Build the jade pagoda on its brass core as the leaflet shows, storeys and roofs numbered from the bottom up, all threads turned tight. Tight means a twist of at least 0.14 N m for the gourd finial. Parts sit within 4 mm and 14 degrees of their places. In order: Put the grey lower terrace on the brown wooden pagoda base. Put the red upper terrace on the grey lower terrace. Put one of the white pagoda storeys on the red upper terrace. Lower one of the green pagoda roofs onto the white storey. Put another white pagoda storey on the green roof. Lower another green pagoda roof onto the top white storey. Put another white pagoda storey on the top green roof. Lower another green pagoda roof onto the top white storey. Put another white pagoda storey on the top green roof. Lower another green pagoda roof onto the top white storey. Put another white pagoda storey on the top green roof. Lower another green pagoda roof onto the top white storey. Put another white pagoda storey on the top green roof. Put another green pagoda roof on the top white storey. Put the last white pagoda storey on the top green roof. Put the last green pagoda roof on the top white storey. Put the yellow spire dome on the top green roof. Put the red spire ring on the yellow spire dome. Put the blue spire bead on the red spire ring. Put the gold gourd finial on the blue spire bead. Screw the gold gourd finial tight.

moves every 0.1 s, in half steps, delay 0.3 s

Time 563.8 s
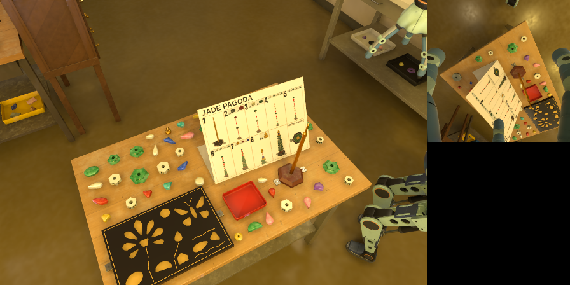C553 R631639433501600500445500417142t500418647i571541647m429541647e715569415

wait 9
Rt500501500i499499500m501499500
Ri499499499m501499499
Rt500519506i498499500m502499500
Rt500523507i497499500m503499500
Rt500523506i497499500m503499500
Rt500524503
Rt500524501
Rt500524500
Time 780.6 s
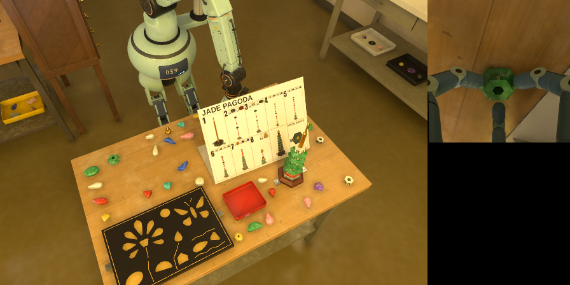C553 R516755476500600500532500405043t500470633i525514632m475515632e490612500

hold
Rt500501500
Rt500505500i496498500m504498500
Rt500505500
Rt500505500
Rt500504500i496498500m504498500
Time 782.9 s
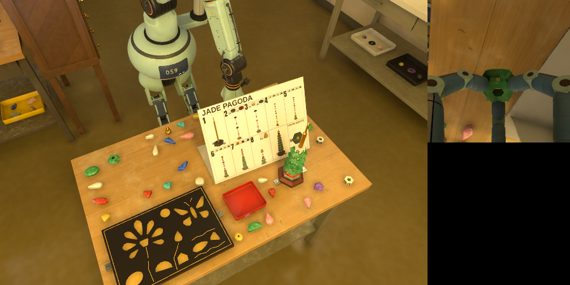C553 R516740476500600499530499405028t500477632i519510632m481511632e485601507

R502370471501514502500m506496496
R504372456501514502500
R506380438501514502500
R506392420501514502500
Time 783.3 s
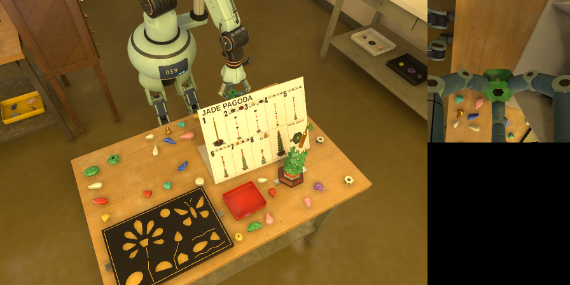C553 R516712475501600500523500403028t500477632i519510632m481510632e474586518

R507410406500512500500
R508426399500510500500
R508440408500510500500
R504452425500508500500
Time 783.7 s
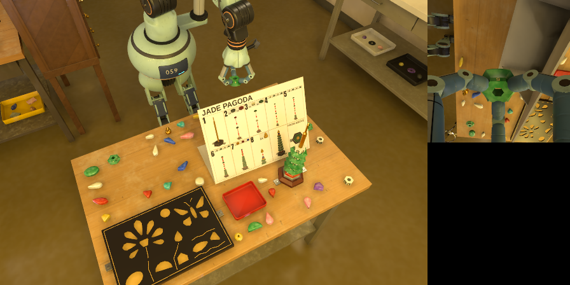C553 R517686462500600500512500401027t500477632i519510632m481510632e468583521

R504462447
R502472471498502501500
R501486488
R501496497
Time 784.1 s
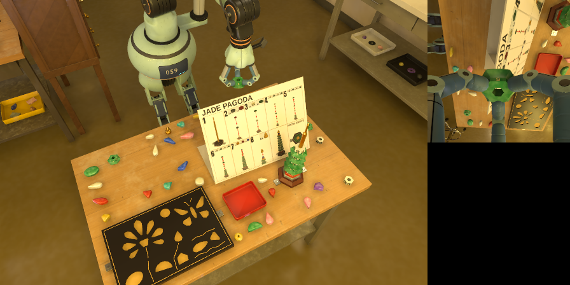C553 R519672443500600501505500400027t500477632i519510632m481510632e471589512

hold
hold
B502502500
B509507500
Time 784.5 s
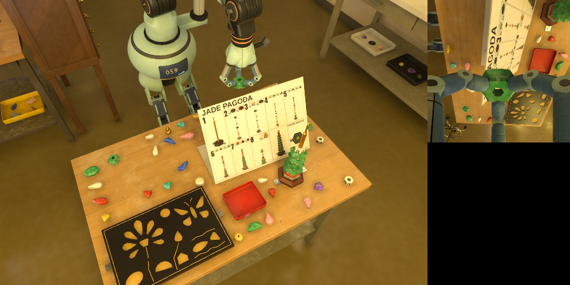C553 R519668439500600500504500400027t500477632i519510632m481510632e471590510

R502500499 B518513501
B527520501
B535527501
B541531501
B544533501
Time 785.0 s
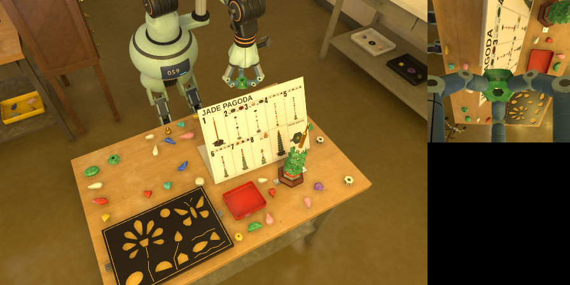C553 R523667437500600499504499400027t500477632i519510632m481510632e476590508

B544533501
B542532502
B539529502
B533525501
